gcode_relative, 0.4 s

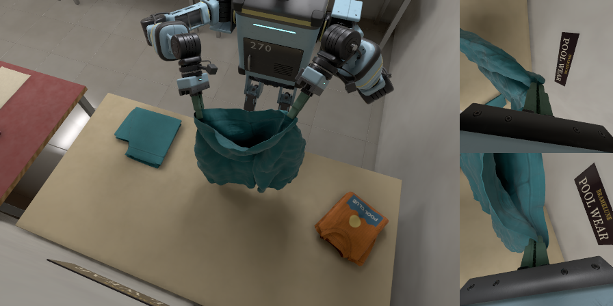R 589 -118 503, 59 36 -72, 80 -13 58, 2. L 573 161 607, 70 -29 -66, 60 -25 76, 3. Base. Camera 1038 159 1239, -42 -17 -89, -33 94 -3

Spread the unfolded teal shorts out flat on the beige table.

T1 G91 G1 X3.0 Y-20.9 Z21.8 A-8.3 B-2.8 C-3.1 S0.0
T2 G91 G1 X10.7 Y3.6 Z-20.3 A0.8 B1.5 C9.4 S2.4
